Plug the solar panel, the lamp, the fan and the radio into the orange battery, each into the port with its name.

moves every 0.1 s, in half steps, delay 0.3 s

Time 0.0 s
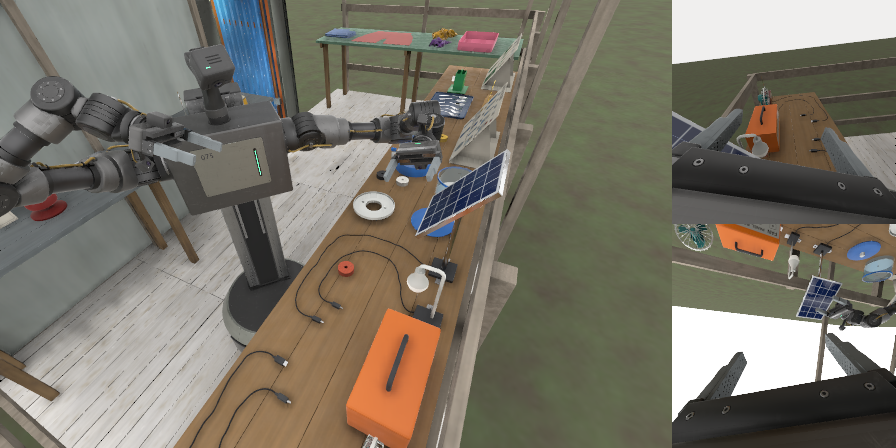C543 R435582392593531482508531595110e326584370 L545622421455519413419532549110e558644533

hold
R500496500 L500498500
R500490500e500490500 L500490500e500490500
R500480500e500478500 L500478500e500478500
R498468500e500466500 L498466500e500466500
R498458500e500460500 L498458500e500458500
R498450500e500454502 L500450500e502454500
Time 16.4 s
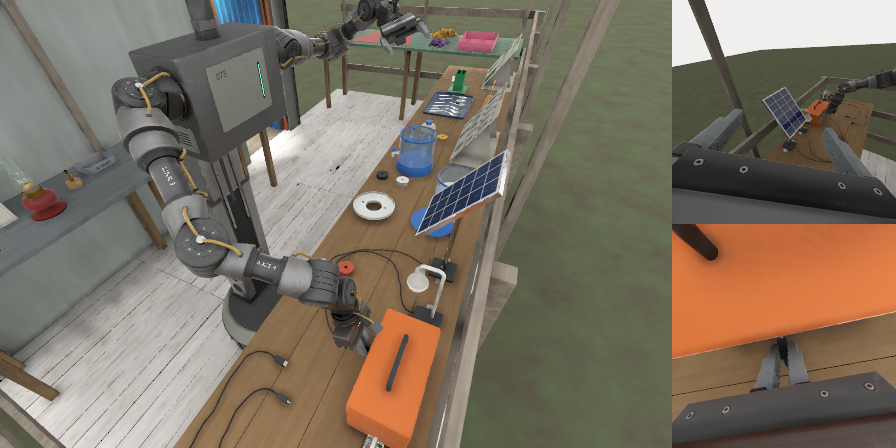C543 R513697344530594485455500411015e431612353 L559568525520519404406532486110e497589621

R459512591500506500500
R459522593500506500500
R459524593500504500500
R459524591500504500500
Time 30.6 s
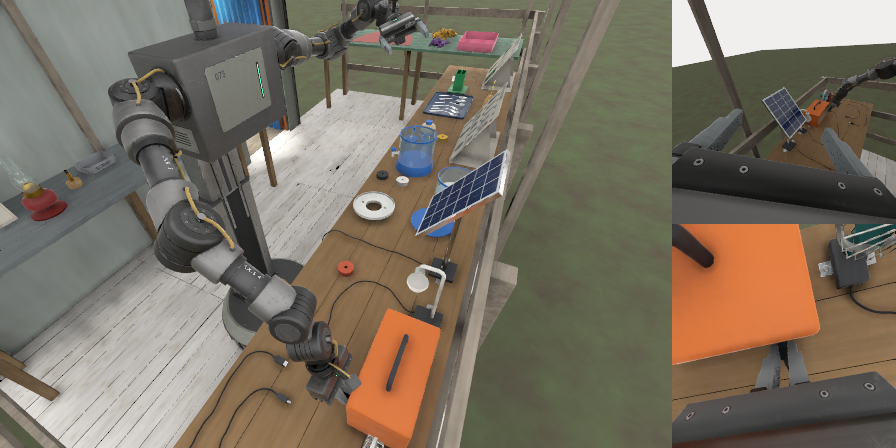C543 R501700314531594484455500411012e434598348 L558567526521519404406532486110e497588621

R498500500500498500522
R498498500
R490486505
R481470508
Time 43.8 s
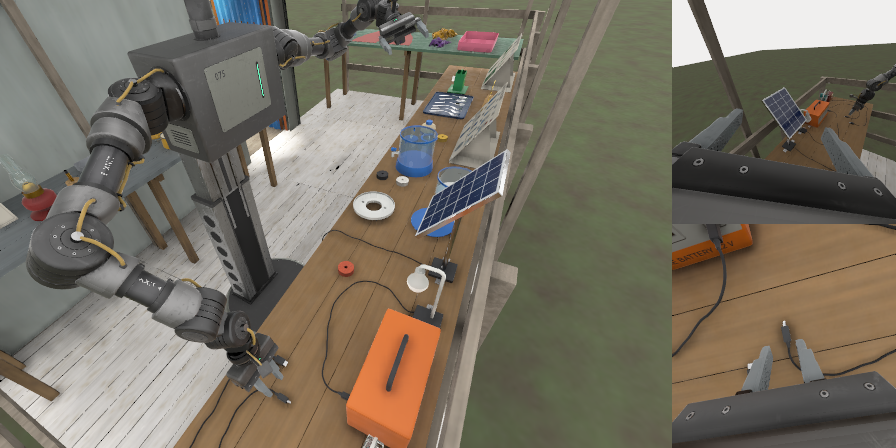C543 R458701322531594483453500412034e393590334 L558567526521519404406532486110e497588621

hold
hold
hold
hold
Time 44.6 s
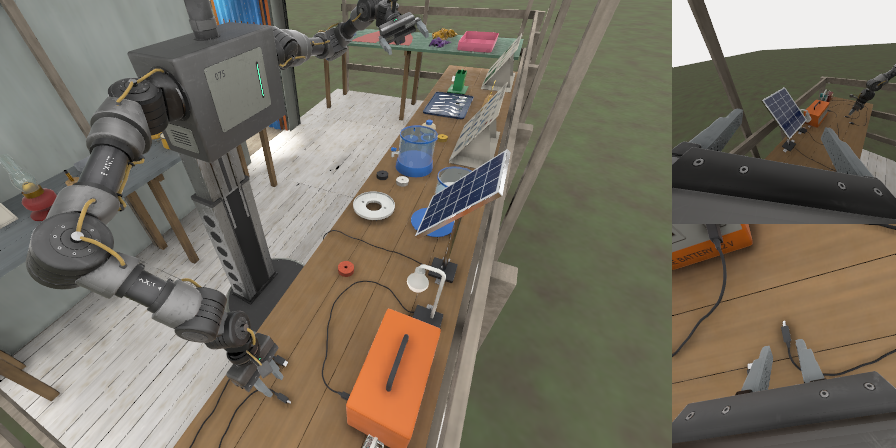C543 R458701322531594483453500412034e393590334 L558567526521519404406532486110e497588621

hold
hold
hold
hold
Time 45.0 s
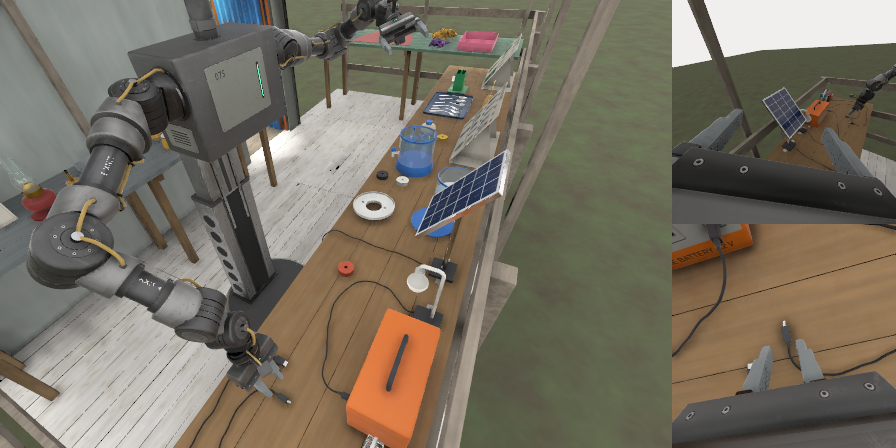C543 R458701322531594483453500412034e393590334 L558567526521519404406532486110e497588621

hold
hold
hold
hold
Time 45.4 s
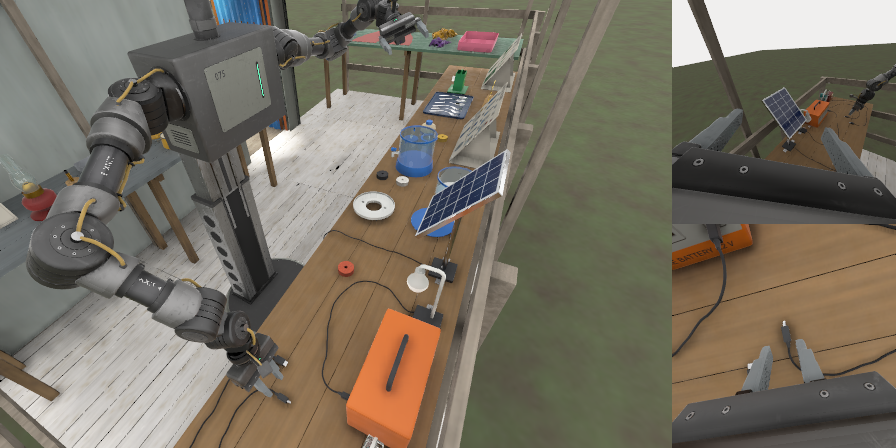C543 R458701322531594483453500412034e393590334 L558567526521519404406532486110e497588621

hold
hold
hold
hold
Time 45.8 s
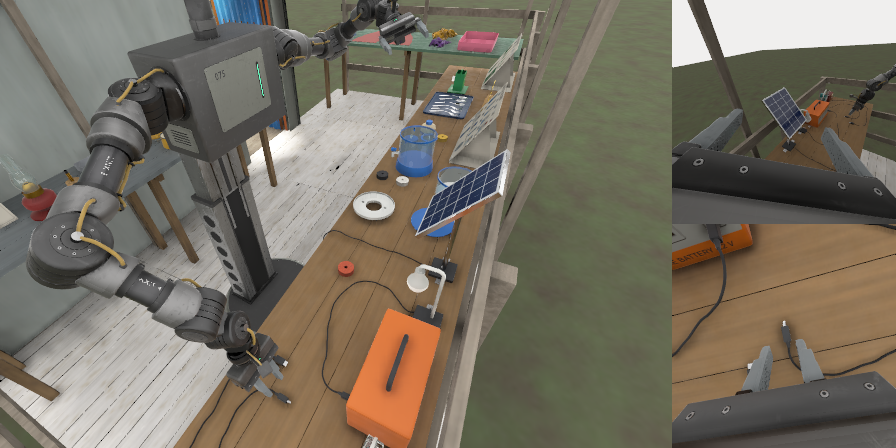C543 R458701322531594483453500412034e393590334 L558567526521519404406532486110e497588621

hold
hold
hold
hold
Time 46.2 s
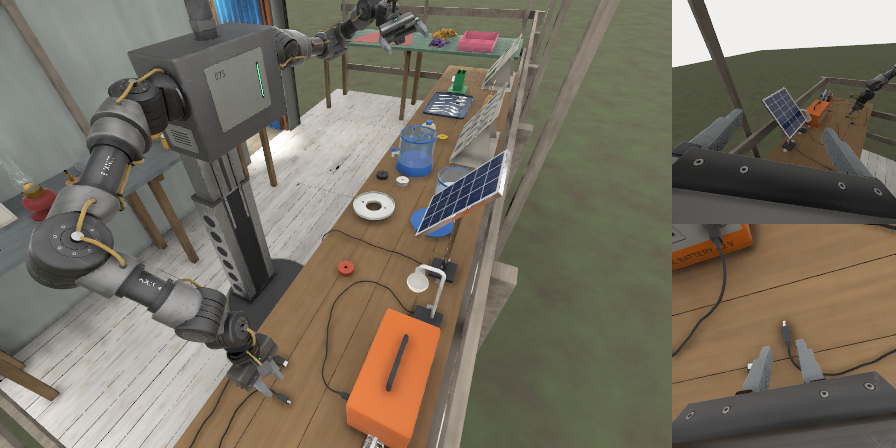C543 R458701322531594483453500412034e393590334 L558567526521519404406532486110e497588621

hold
hold
hold
hold
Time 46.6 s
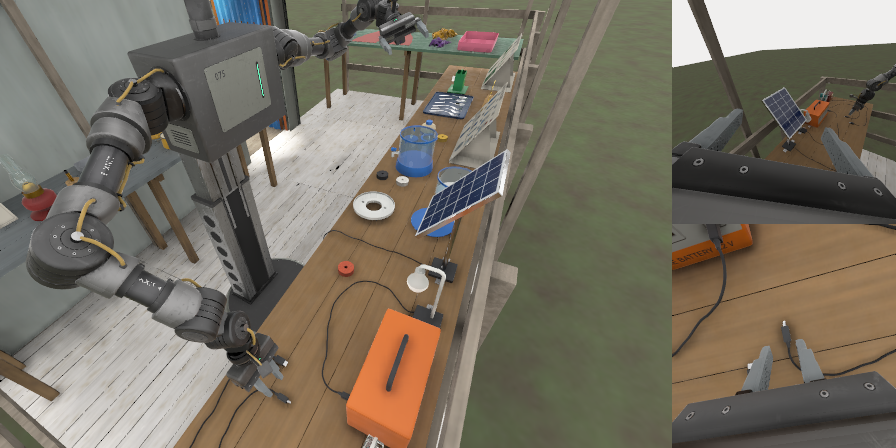C543 R458701322531594483453500412034e393590334 L558567526521519404406532486110e497588621

hold
hold
hold
hold
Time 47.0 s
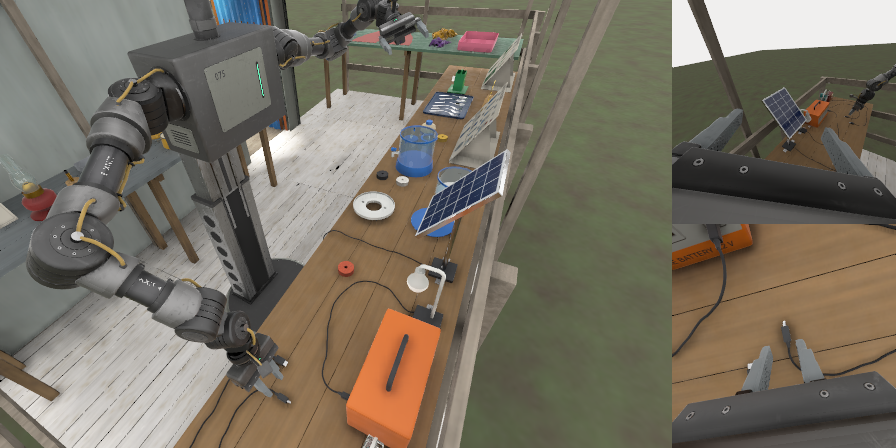C543 R458701322531594483453500412034e393590334 L558567526521519404406532486110e497588621

hold
hold
hold
hold
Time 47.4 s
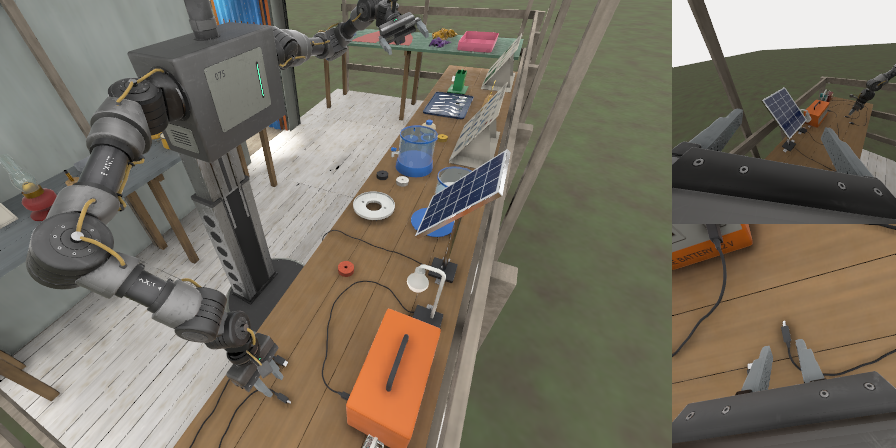C543 R458701322531594483453500412034e393590334 L558567526521519404406532486110e497588621

hold
hold
hold
hold
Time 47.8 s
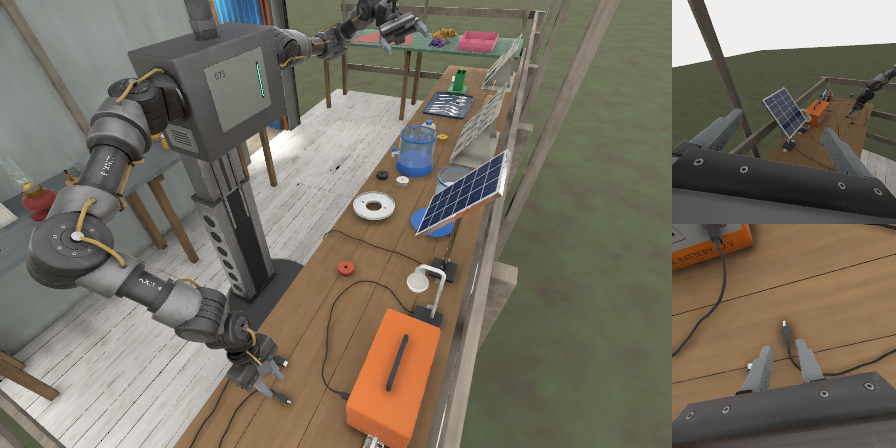C543 R458701322531594483453500412034e393590334 L558567526521519404406532486110e497588621

hold
hold
hold
hold
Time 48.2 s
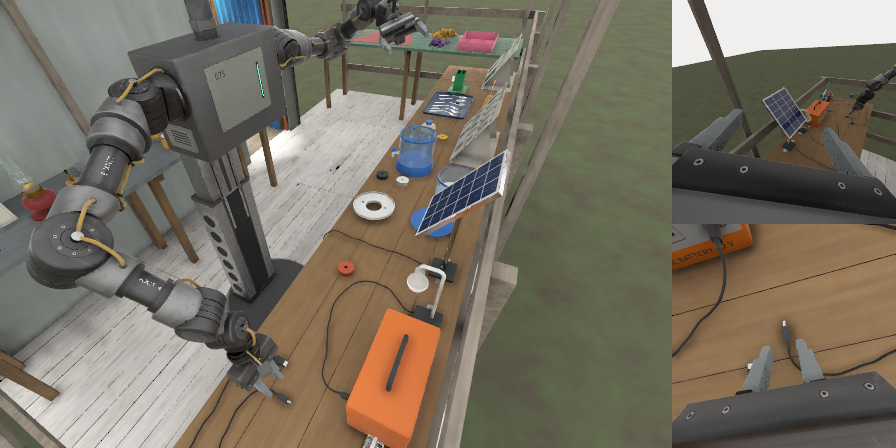C543 R458701322531594483453500412034e393590334 L558567526521519404406532486110e497588621

hold
hold
hold
R500500502
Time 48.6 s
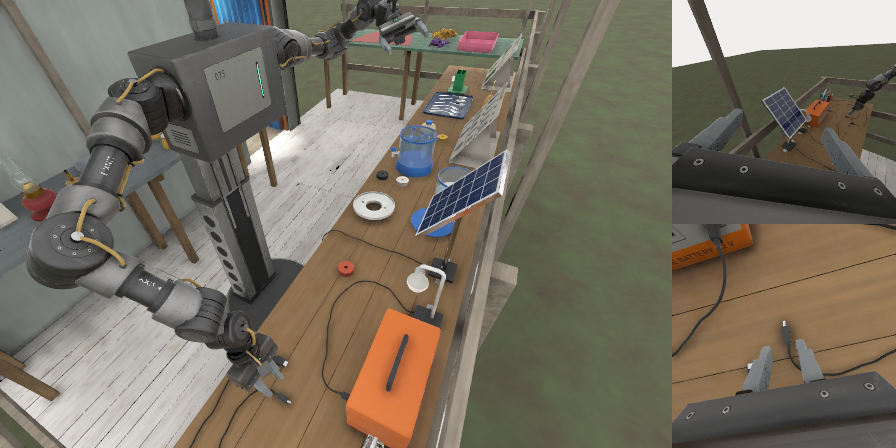C543 R458701322531594483453500412034e393590334 L558567526521519404406532486110e497588621

R499496518500498498500
R499490540500496498504
R497484568500492496500
R497478592498488494503
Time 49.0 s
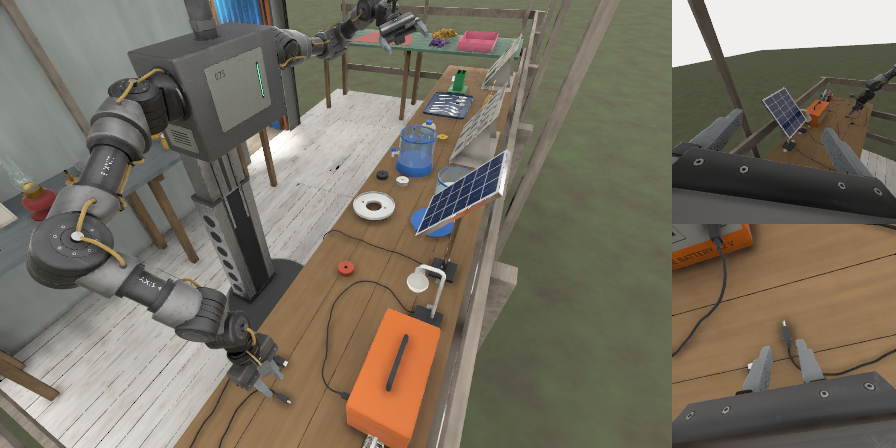C543 R458701323532593483454500411034e393590334 L558567526521519404406532486110e497588621

R496474609498486494500e488494499
R499472614498484494503e500496500
R499474616500484494500
R497480617500484494503
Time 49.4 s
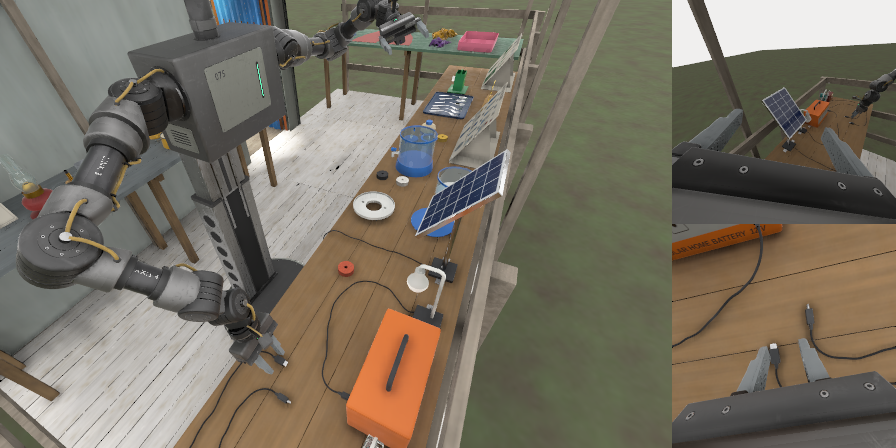C543 R457697340536592485461500408041e389589333 L558567526520519404406532486110e497588621

R501482616500484494500
R501486618498484494503e535526507
R503492620498484494500e547536512
R505498622498484494500e549548516
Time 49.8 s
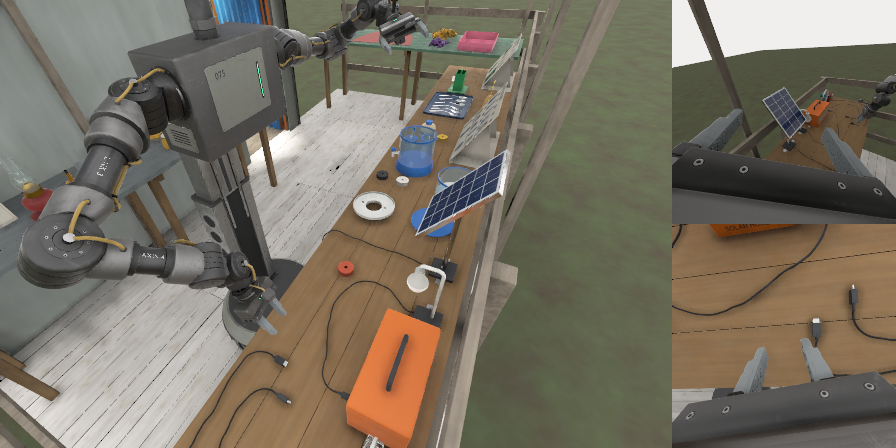C543 R457692364541590488471500404047e391592334 L558567526521519404406532486110e497588621

R507504622499482492500e540562525
R509508620501482488500e523578532
R511512619501484486500
R513516617501484486500
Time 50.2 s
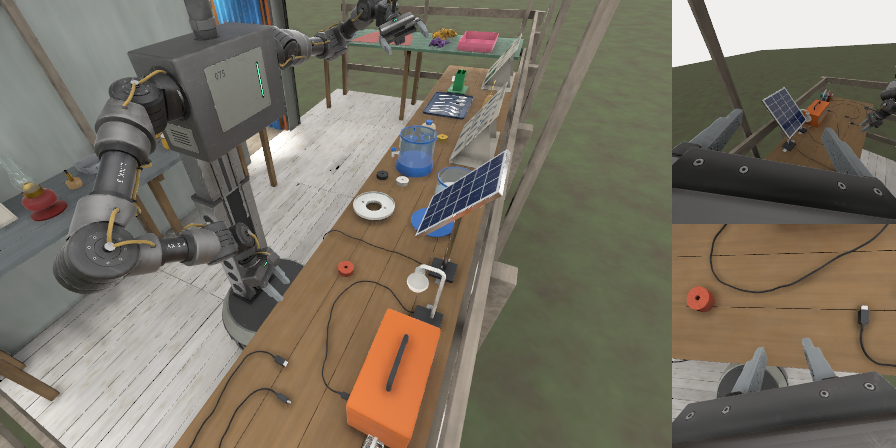C543 R458691390547588492483500401050e400601338 L558567526521519404406532486110e497588621

R515522613501484488500e484628577
R517528609499486488500e491630595
R520530607499486486500e500622608
R520534607499486484500e509606612
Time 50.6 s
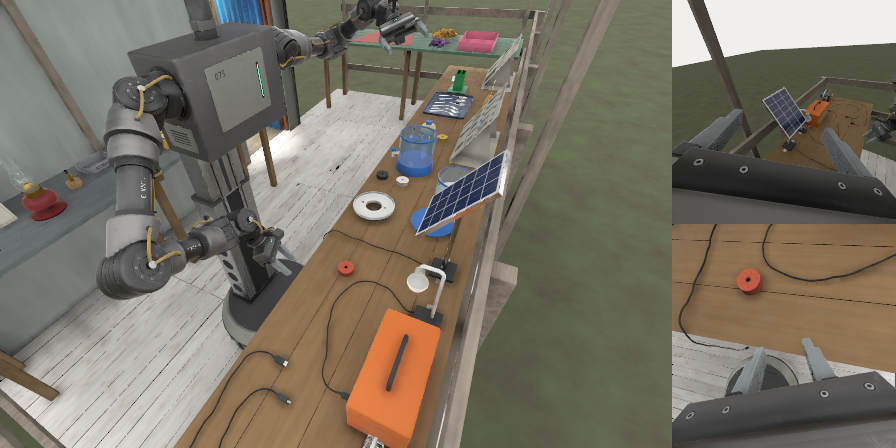C543 R460695414554584498494502400050e400624349 L558567526520519404406532486110e497588621

R521536609499484484500e516586605
R519538611499484484500e520568601
R521544609499484486500e521554593
R520550603499486486500e520540583
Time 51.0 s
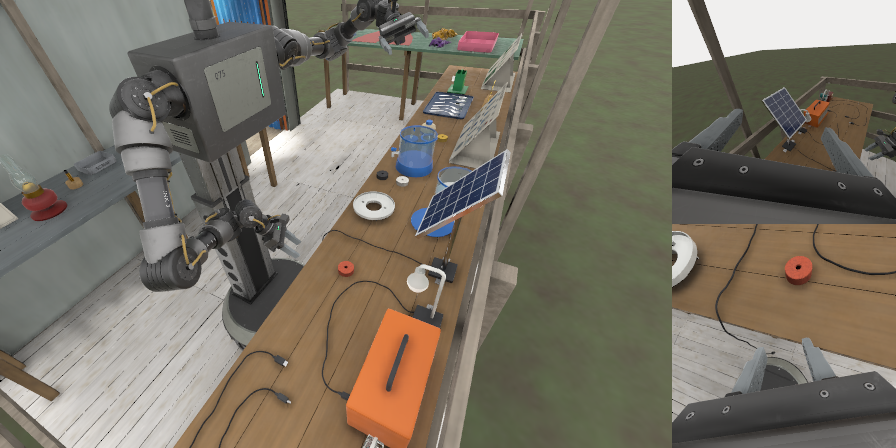C543 R464701437561579505505502400050e402645370 L558567526521519404406532486110e497588621

R519560589501490484500e514534575
R518568573501494484500
R518576551501500484500
R517582535503506484500
